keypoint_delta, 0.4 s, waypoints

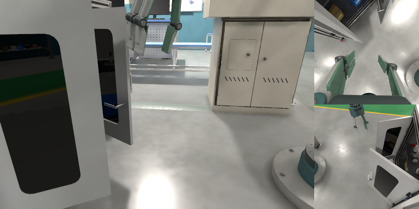R -11 48 545, -22 97 12, 78 10 62, 85. Camera 713, 0 36 93, 100 0 0

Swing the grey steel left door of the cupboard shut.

R426502454491480542423484494
